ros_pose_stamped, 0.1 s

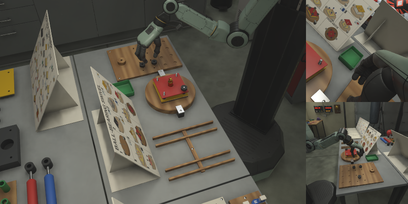R 441 -404 104, 0 1 -100, 95 -31 0, 40, tips 19 26 148, 31 85 150, 8 85 150, -13 48 80. Base. Camera 1275 382 1071, -49 -45 -75, -67 75 -2
pose: {position: {x: 0.4412, y: -0.4035, z: 0.1038}, orientation: {x: -0.809, y: -0.588, z: -0.002, w: 0.003}}
gripper: {position: 0.0398}
thumb: {thumb_x: 0.0191, thumb_y: 0.0264, thumb_z: 0.1484}
index: {index_x: 0.0310, index_y: 0.0852, index_z: 0.1496}
middle: {middle_x: 0.0080, middle_y: 0.0854, middle_z: 0.1496}
ring: {ring_x: -0.0133, ring_y: 0.0483, ring_z: 0.0797}
base: {forward: 0.0000, left: 0.0000, turn_left: 0.000}

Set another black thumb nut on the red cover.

pose: {position: {x: 0.4359, y: -0.4467, z: 0.0826}, orientation: {x: -0.780, y: -0.626, z: -0.004, w: -0.001}}
gripper: {position: 0.0403}
thumb: {thumb_x: 0.0192, thumb_y: 0.0260, thumb_z: 0.1480}
index: {index_x: 0.0311, index_y: 0.0853, index_z: 0.1496}
middle: {middle_x: 0.0080, middle_y: 0.0862, middle_z: 0.1492}
ring: {ring_x: -0.0133, ring_y: 0.0483, ring_z: 0.0798}
